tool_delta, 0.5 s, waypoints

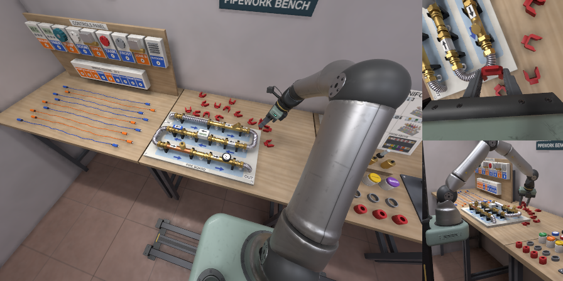R 256 580 532, -40 92 7, 55 18 81, 39. Base. Camera 708, 0 81 59, 100 0 0

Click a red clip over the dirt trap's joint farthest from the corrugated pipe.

R550479541503552460490 B500500500
